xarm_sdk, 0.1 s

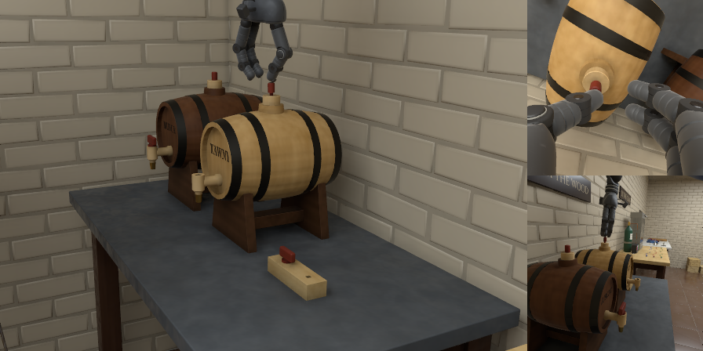R 711 388 381, 3 14 -99, -68 73 8, 26, tips 0 -25 176, 15 24 178, -15 24 178. Camera 513 -1017 521, 14 96 -26, 99 -14 1
arm.set_servo_cartesian([711.0, 388.3, 381.2, 175.2, 6.5, -137.4])
arm.set_gripper_position(148)
arm.move_thumb(0.0, -25.3, 176.1)
arm.move_index(15.2, 23.7, 178.2)
arm.move_middle(-15.2, 23.6, 178.0)

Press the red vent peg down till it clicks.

arm.set_servo_cartesian([711.7, 386.8, 375.7, 175.1, 6.6, -137.3])
arm.set_gripper_position(147)
arm.move_thumb(0.0, -25.6, 176.1)
arm.move_index(15.2, 23.8, 178.3)
arm.move_middle(-15.2, 23.5, 178.1)
